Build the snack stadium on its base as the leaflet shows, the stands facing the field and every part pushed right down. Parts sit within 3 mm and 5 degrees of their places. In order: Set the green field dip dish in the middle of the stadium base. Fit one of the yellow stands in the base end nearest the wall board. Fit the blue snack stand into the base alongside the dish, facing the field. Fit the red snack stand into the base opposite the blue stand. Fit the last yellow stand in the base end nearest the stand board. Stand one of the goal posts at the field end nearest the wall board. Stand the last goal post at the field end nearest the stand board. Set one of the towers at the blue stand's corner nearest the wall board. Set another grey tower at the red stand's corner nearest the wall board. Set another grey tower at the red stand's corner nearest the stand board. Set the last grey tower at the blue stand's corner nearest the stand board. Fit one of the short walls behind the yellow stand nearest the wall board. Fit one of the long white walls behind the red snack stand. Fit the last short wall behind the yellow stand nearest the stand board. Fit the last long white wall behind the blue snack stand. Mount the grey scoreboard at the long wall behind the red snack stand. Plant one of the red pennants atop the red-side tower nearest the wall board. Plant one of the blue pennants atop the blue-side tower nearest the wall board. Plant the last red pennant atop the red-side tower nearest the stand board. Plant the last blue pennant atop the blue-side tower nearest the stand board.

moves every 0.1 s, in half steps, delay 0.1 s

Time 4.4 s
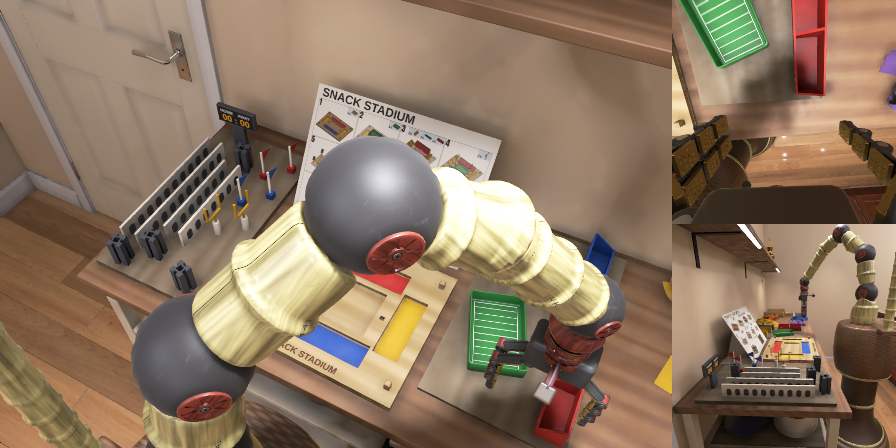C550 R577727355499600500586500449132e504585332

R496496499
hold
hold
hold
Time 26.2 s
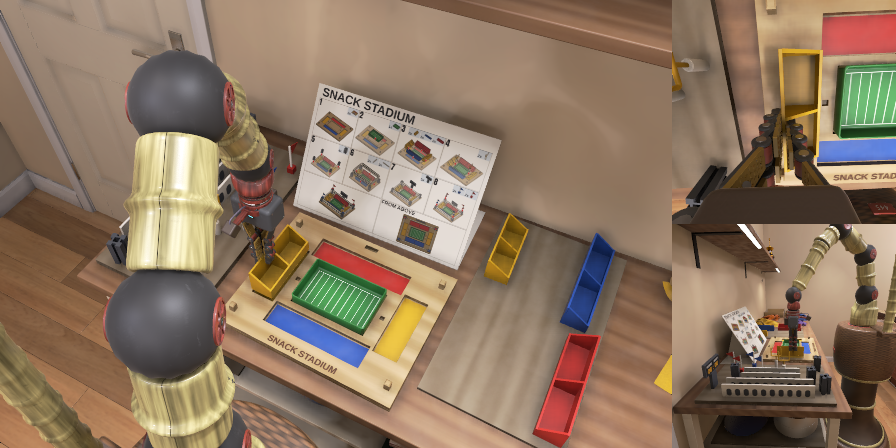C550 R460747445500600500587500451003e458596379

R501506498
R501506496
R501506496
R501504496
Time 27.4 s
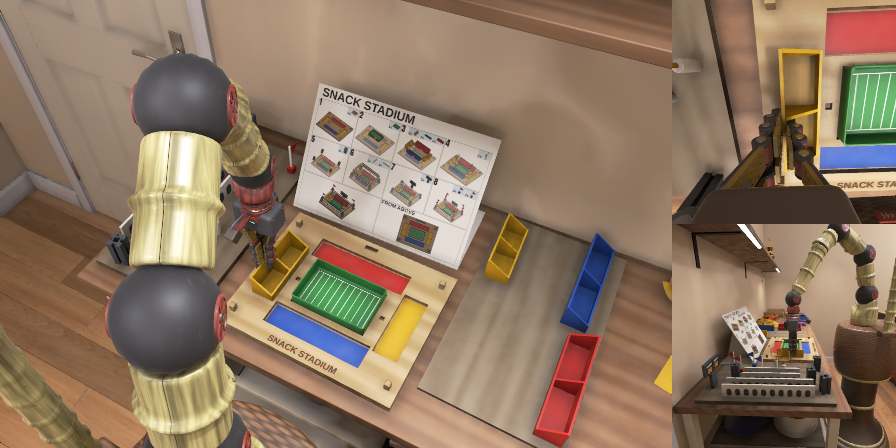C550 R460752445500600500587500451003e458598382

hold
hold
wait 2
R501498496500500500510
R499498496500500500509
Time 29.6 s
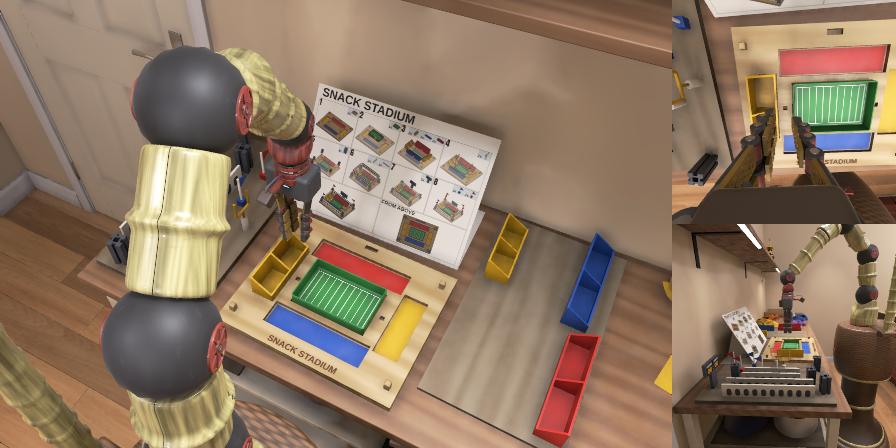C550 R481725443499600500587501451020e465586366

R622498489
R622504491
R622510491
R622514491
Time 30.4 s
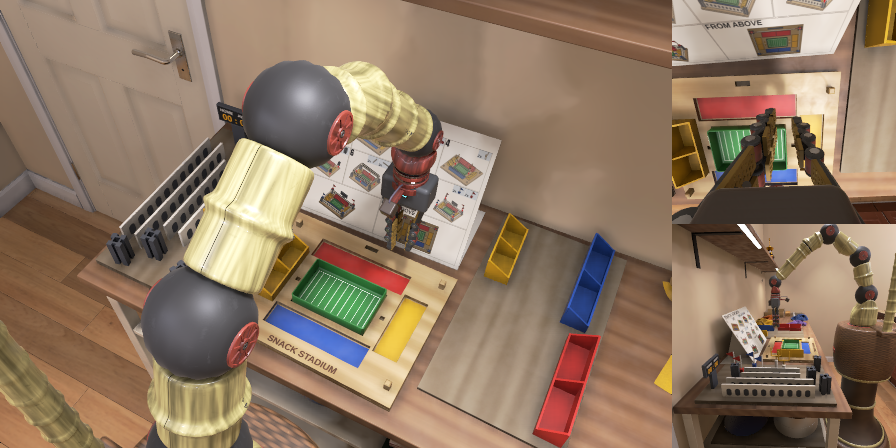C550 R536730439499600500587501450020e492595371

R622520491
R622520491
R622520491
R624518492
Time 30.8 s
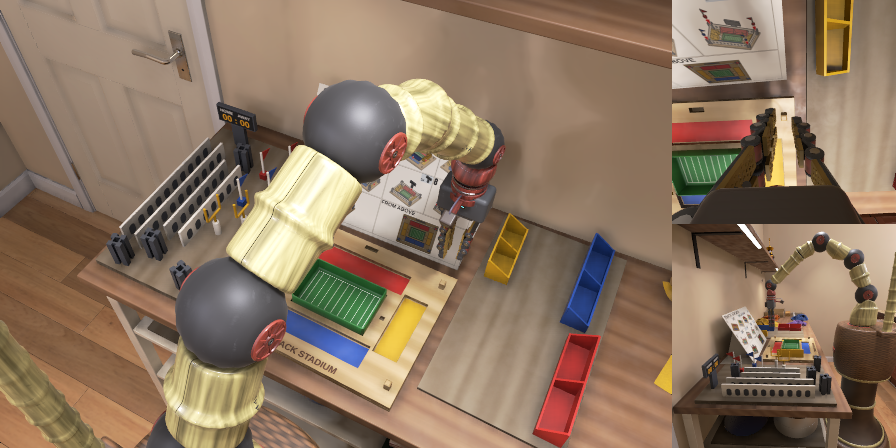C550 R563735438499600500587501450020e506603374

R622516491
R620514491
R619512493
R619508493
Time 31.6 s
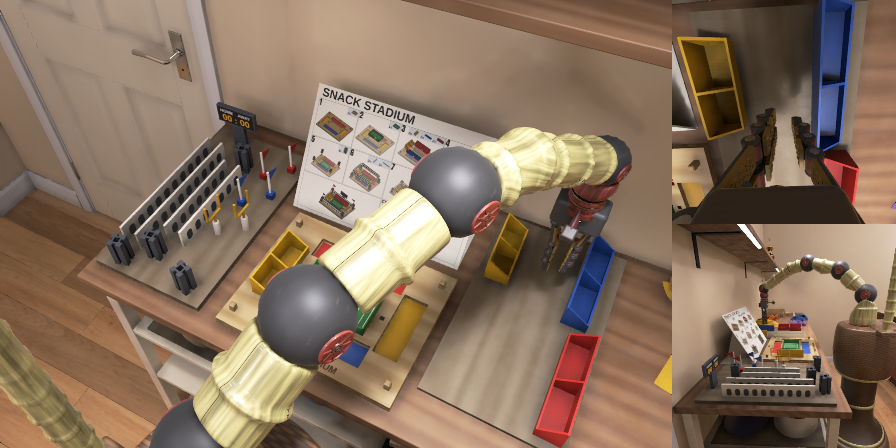C550 R614740434499600500587501450020e535631375

R557496497
R534496498
R515494498
R504496499
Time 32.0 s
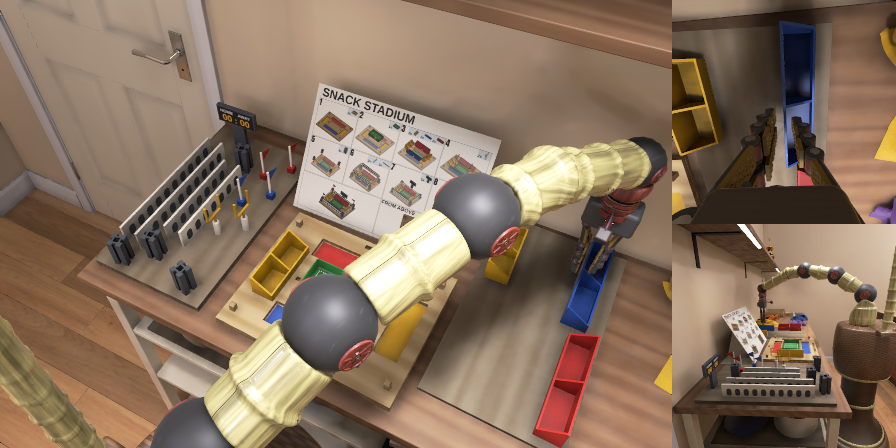C550 R623740433499600500587501450020e540638376

hold
hold
hold
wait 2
R492494500
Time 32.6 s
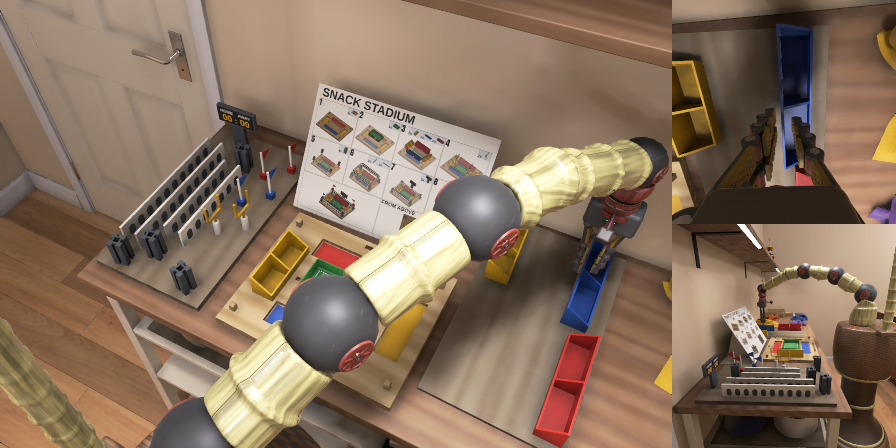C550 R624740433500600500587500450020e540639376

hold
hold
hold
R497500497
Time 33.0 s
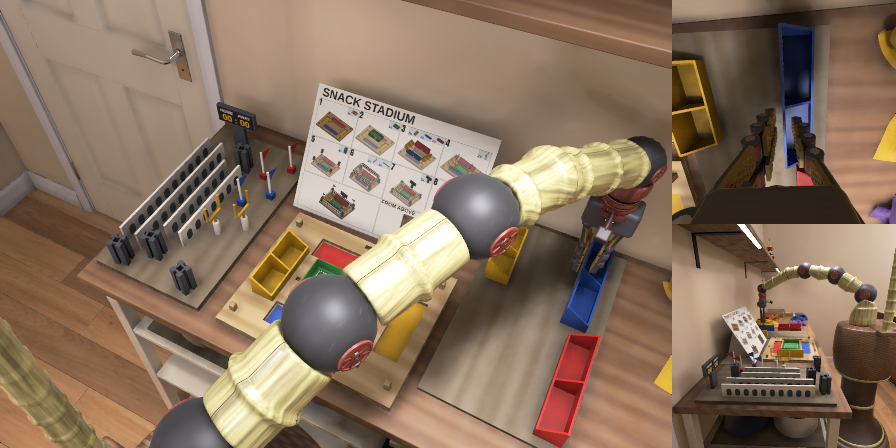C550 R623740433500600500587500450020e540638376

R495508496
R494522498
R496534499
R496542499
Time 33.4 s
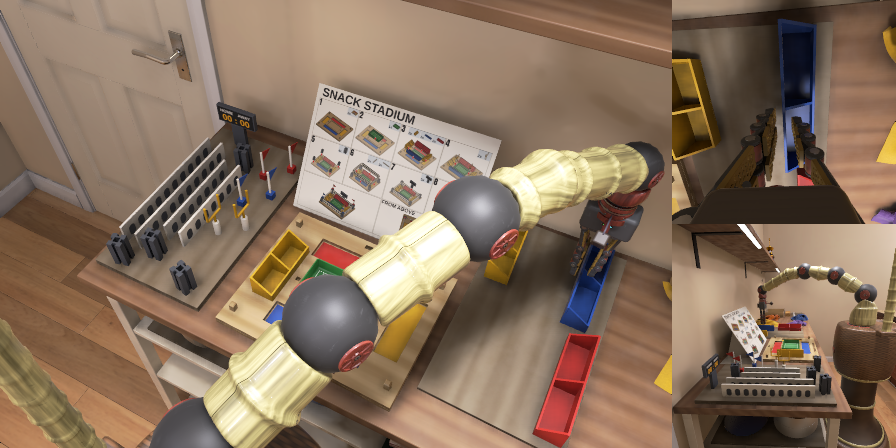C550 R623744433500600500587500450020e540639376

R498540499
R496526499
R496510499
hold
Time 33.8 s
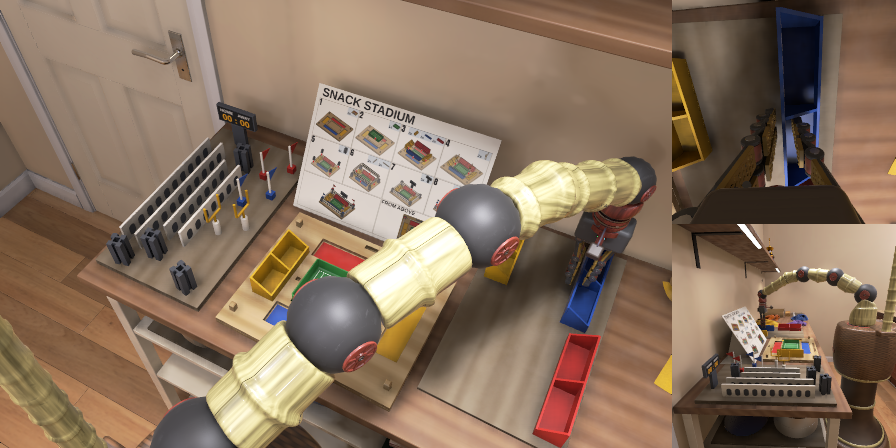C550 R623752433500600500587500450020e542644377

hold
R496496499500500500480
hold
hold
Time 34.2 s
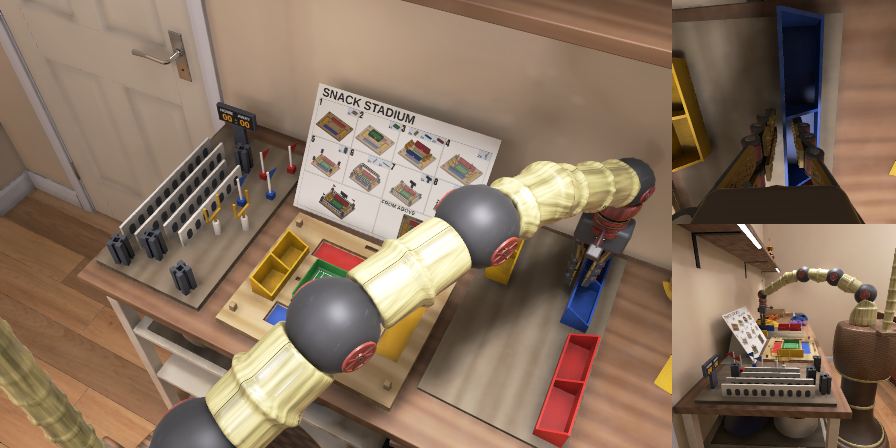C550 R623752433500600500587500450020e542644377

hold
hold
hold
hold
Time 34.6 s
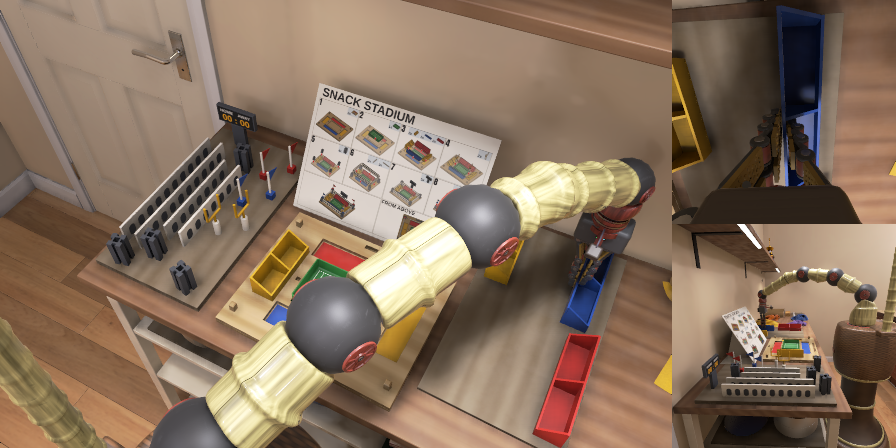C550 R623752433500600500587500450003e542644377

hold
hold
hold
R497478497
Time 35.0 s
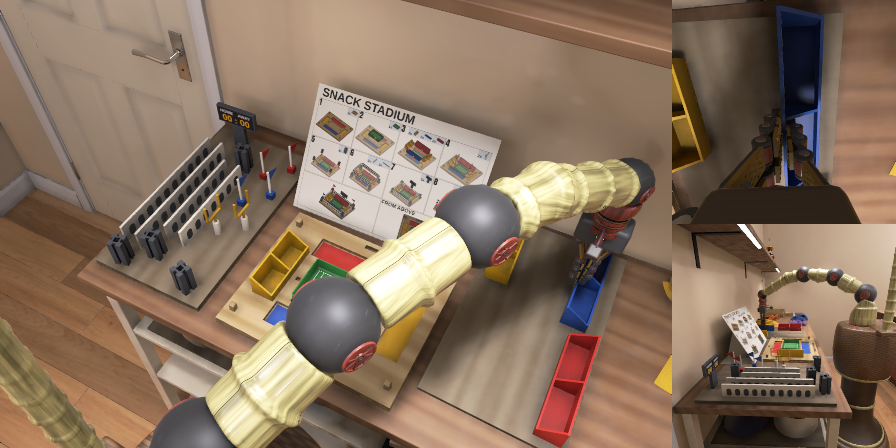C550 R623752433500600500587500450003e542644377

R497460497
R494440498
R487432496498496499500
R471430493498492499500
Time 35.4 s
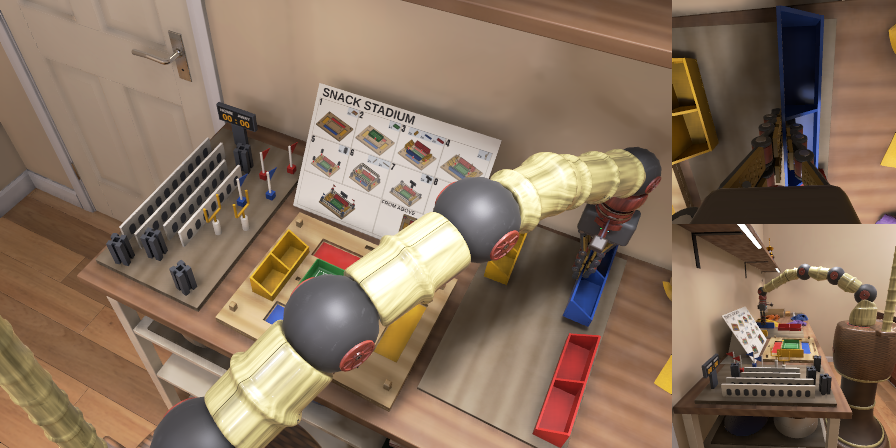C550 R622742433500600500587500451003e540637376

R454432488500486500500
R431438481500478500500
R408446474499470502500
R392456471499464502500
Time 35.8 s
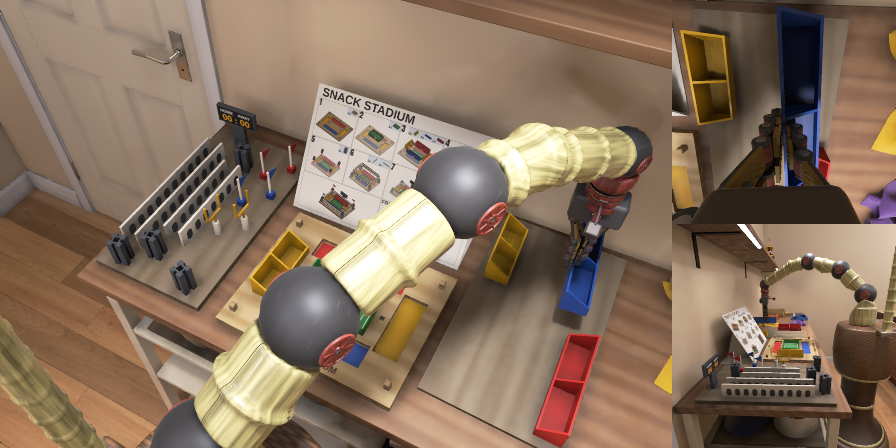C550 R608730430500600500594500465003e529618371

R384464469499462502500
R378474467498462501500
R376482468498460501500
R378488469498460501500
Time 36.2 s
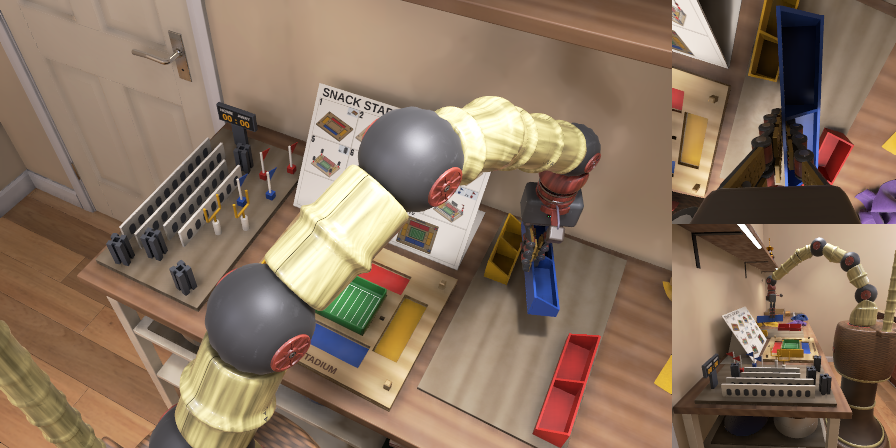C550 R583724423501600500600499494003e512601364

R378492467499460504500
R378498467499460504500
R378502467499460502500
R378506467499460502500
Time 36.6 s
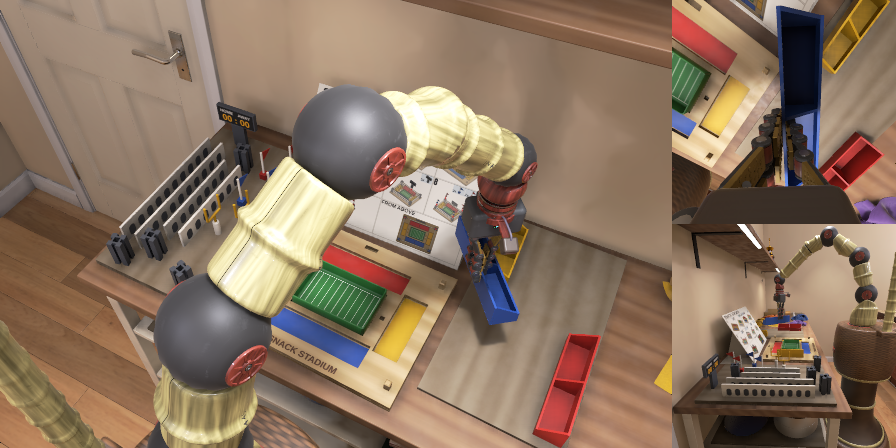C550 R557724417501600500597499523003e497590358

R378508467499460502500
R378512467498460501500
R378514467498460501500
R378518467499460502500
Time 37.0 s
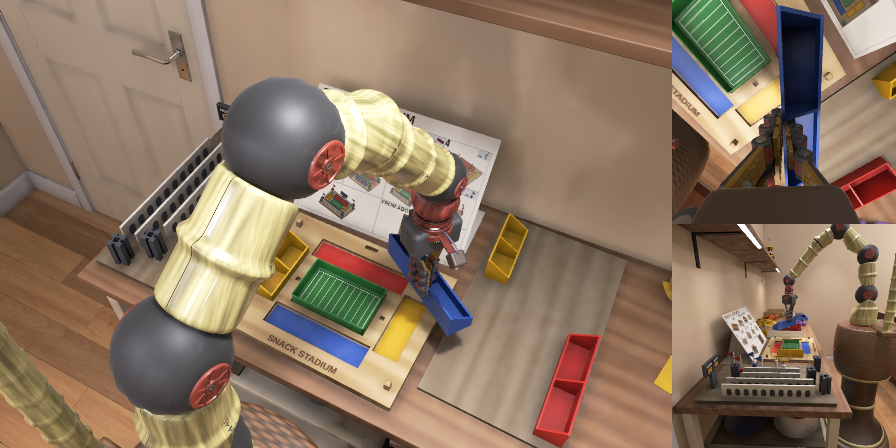C550 R531727411501600499586499551003e483584352

R381520466499460504500
R381522466499460504500
R383524466501460502500
R392528469501462502500
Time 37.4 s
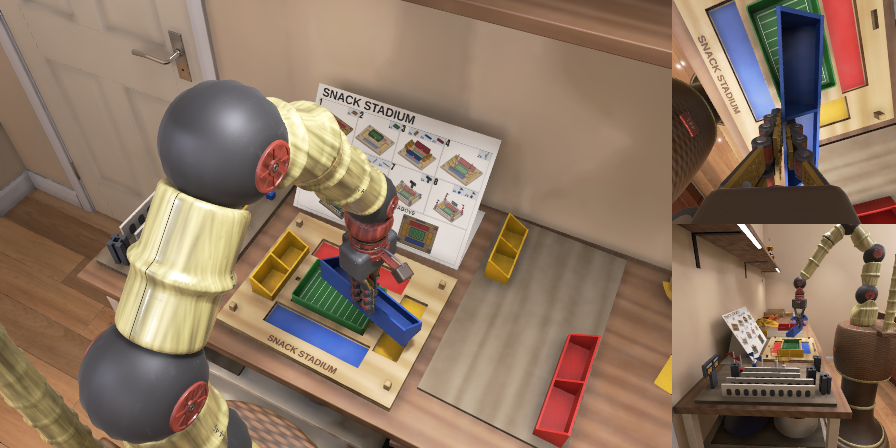C550 R505732404501600499567500574003e472581346

R404530473499468504500
R425532479499476504500
R446536484501482502500
R469536491501488502500
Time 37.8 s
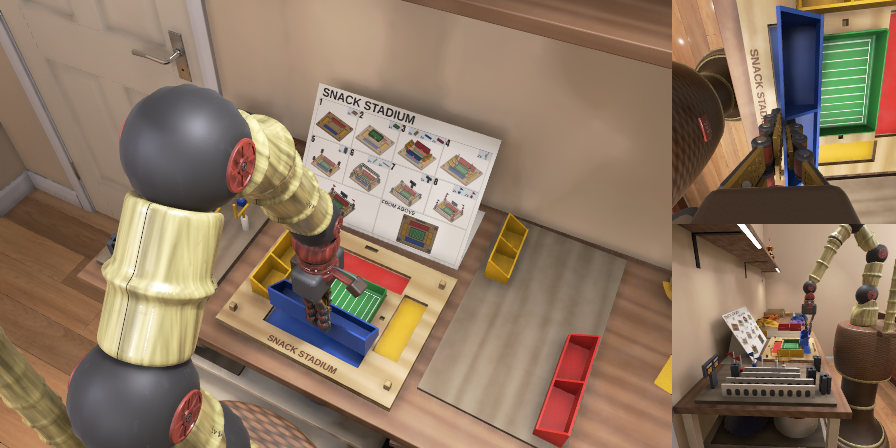C550 R489739400501600499553500585003e467582346

R487536494
R498528499
R501518498
R499506498
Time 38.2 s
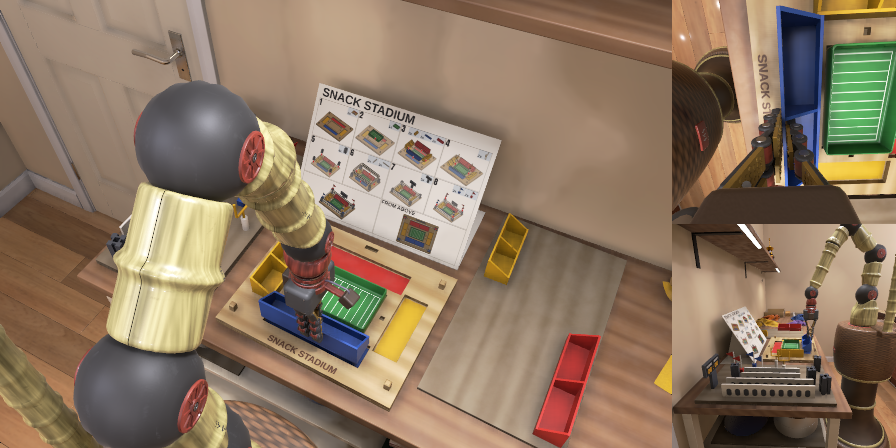C550 R486746400500600499549501587003e469585352

hold
hold
hold
hold
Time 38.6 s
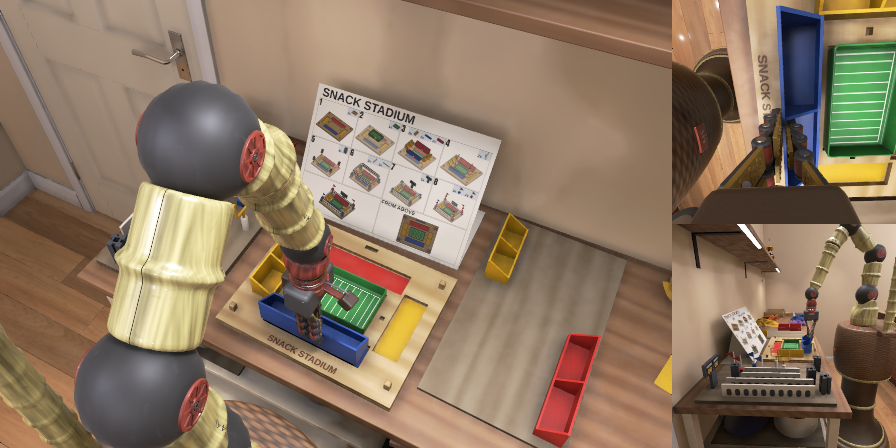C550 R486747399500600499549501587003e468585352

hold
R503498497
R506498495
hold
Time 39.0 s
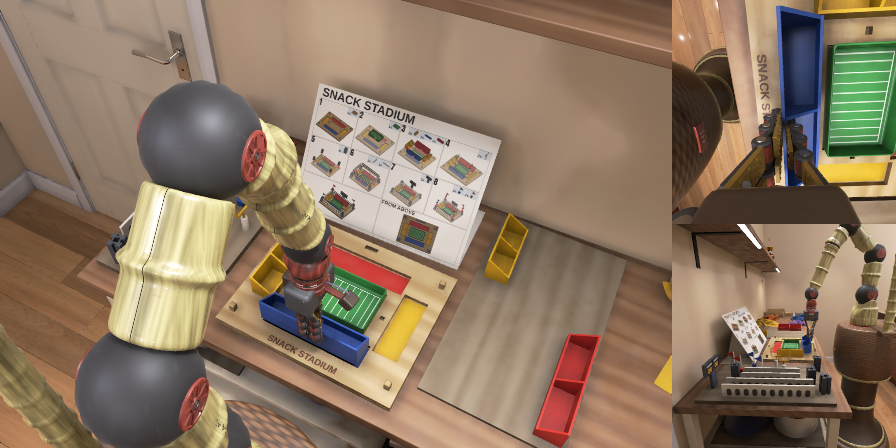C550 R486747399500600499550501587003e469585353

hold
hold
R502498499
R502500499
R502502499
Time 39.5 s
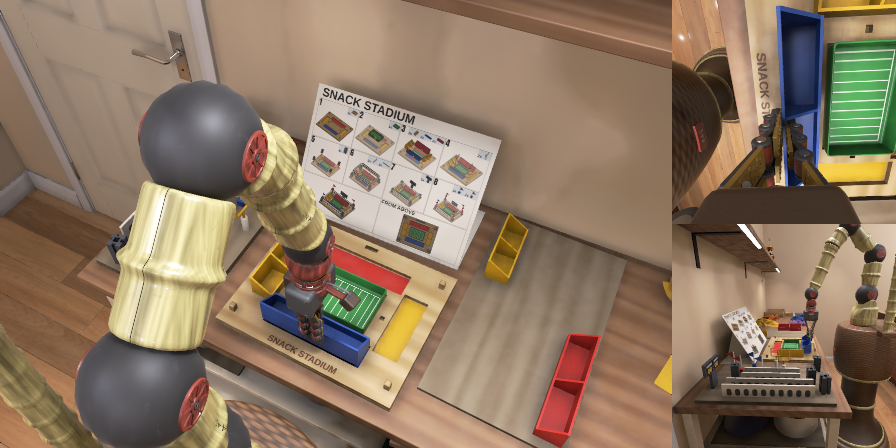C550 R486747399500600499550501587003e469586353

R501504498
R501506498
R501506498
R501506498
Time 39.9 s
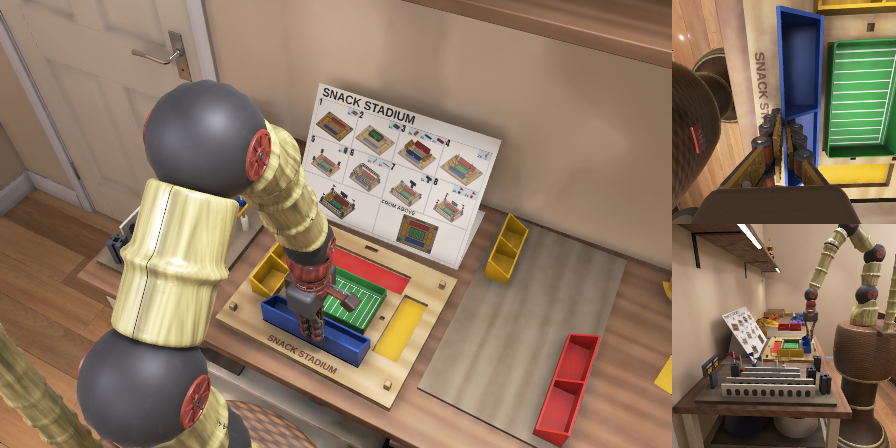C550 R487749399500600499550501587003e470587355

R501506496
R501506496
R501506498
R501506498
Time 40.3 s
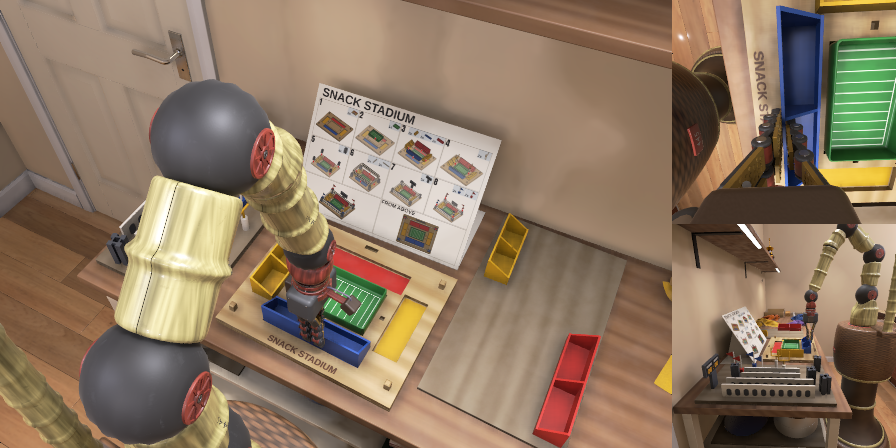C550 R487751399500600499550501587003e470588356

R501506498
R501508498
R501496498
hold
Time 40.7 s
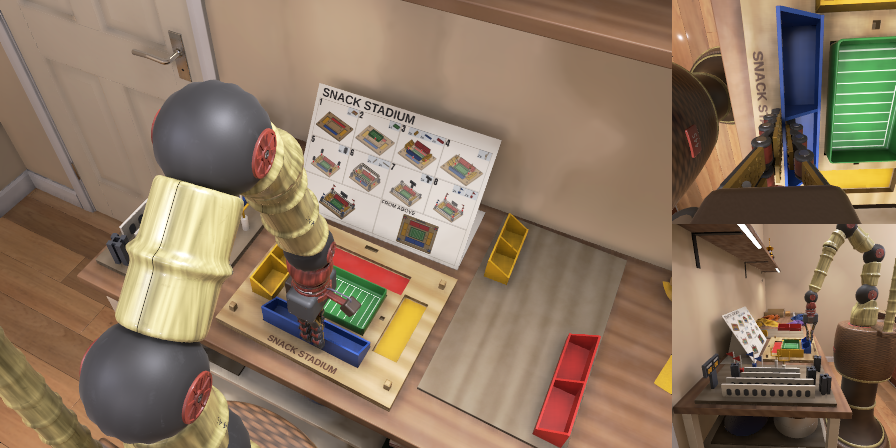C550 R487751399500600499550501587003e471588357

hold
hold
hold
hold
R501498496500500500510
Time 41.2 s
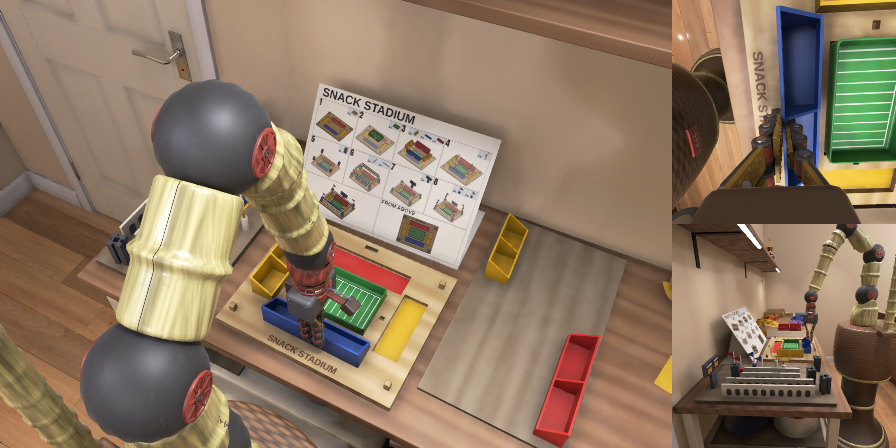C550 R487751399500600499549501587003e470588356

R501498496500500500509
hold
hold
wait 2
R501496498
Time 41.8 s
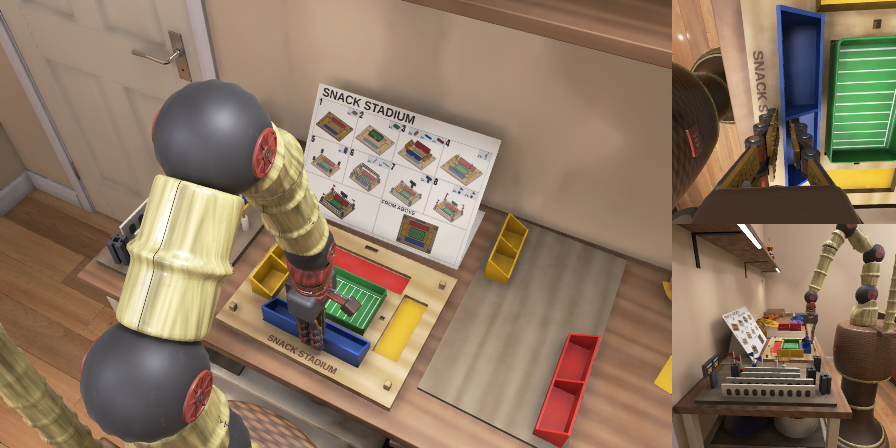C550 R487752399500600499550501587015e470588356

R501484498
R501472498
R501464498
R499460496
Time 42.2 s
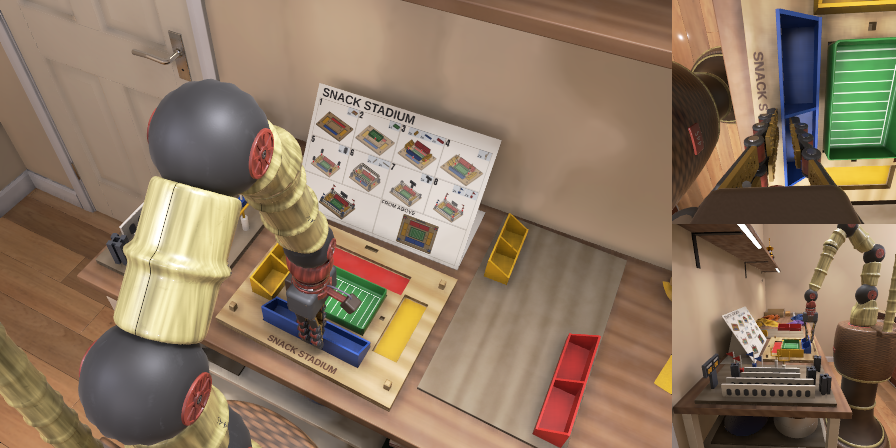C550 R487749400500600499550501587015e470587354

R503462497
R507468496500502500505
R523478492500508500500
R541482488500516500500
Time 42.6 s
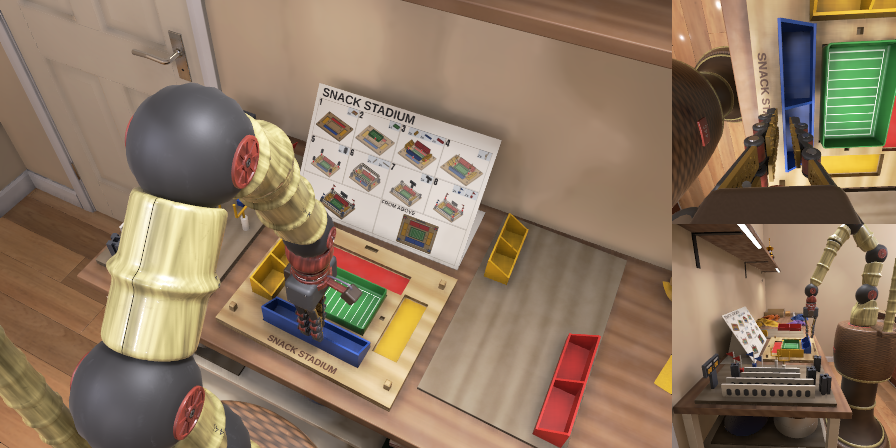C550 R488741399500600499551500586015e468583347

R564488482500524500500
R585492476500530500500
R601498470500538500500
R612500469499542498500
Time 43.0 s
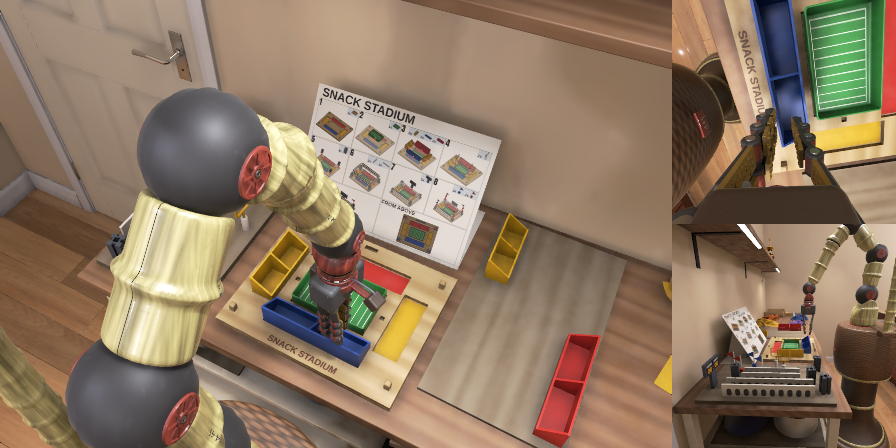C550 R503739395499600500566501575020e474583345

R616502469499544498500
R616504469499544498500
R617504467499544498500
R617504467499544498500
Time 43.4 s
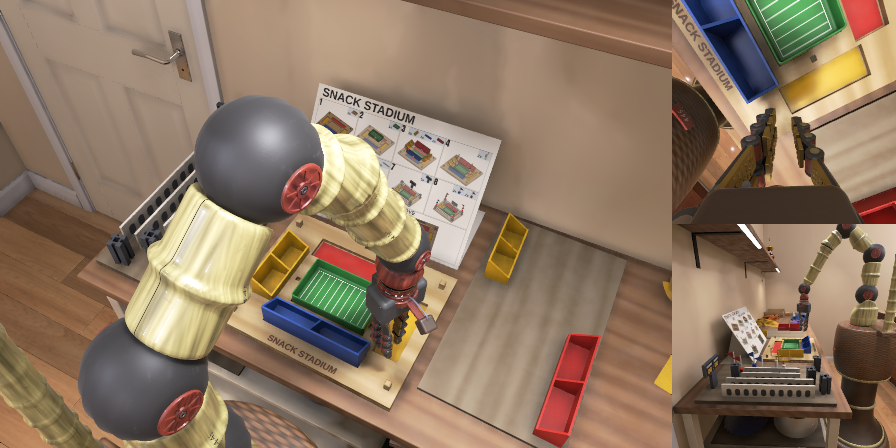C550 R527740388498600500587501550020e487586346

R617504467499544498500
R616504469499544498500
R616502469499544498500
R616500469499544496500
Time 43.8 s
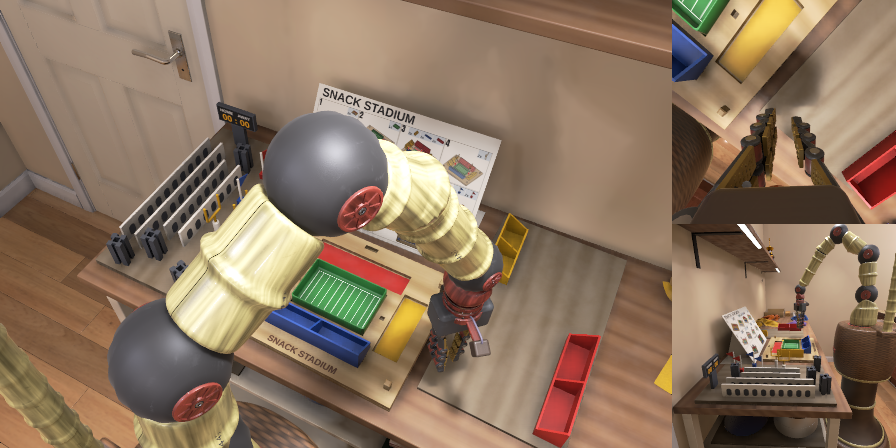C550 R553742381498600500598502519020e501591345

R616500469497544495500
R614498470499544498500
R614496470499544498500
R612494469499544498500
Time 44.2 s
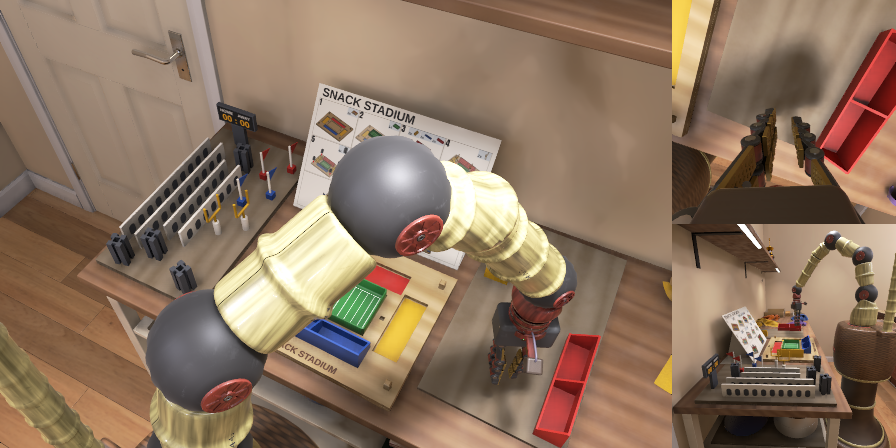C550 R578742375499600500599501486020e515597343

R604494473499542498500
R593492476499536498500
R573490481499528498500
R552490487499522498500
